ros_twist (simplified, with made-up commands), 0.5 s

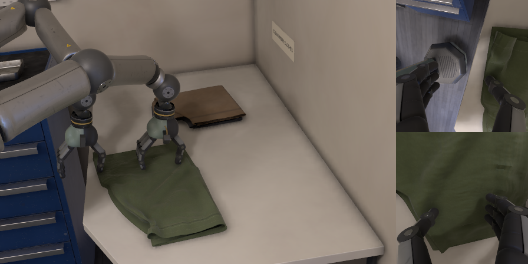R 585 94 31, -18 6 -98, -96 19 19, 91, tips 0 -55 145, 23 53 147, 0 53 147, -23 53 147. L 368 183 31, -18 6 -98, 96 -18 -19, 90, tips 0 55 145, 23 -53 147, 0 -53 147, -23 -53 147. Base. Camera 170 -1148 815, 36 81 -47, 90 -44 -8

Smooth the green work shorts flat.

right_twist: {linear: {x: 0.005, y: -0.002, z: 0.014}, angular: {x: 0.00, y: -0.03, z: 0.06}}
right_gripper: {position: 0.079}
right_thumb: {thumb_x: 0.000, thumb_y: 0.018, thumb_z: 0.000}
right_index: {index_x: 0.000, index_y: -0.014, index_z: 0.000}
right_middle: {middle_x: 0.000, middle_y: -0.014, middle_z: 0.000}
right_ring: {ring_x: 0.000, ring_y: -0.014, ring_z: 0.000}
left_twist: {linear: {x: 0.002, y: -0.002, z: 0.016}, angular: {x: 0.01, y: -0.01, z: 0.05}}
left_gripper: {position: 0.080}
left_thumb: {thumb_x: 0.000, thumb_y: -0.018, thumb_z: 0.000}
left_index: {index_x: 0.000, index_y: 0.013, index_z: 0.000}
left_middle: {middle_x: 0.000, middle_y: 0.013, middle_z: 0.000}
left_ring: {ring_x: 0.000, ring_y: 0.012, ring_z: 0.000}
cmd_vel: {linear: {x: 0.000, y: 0.000}, angular: {z: 0.000}}
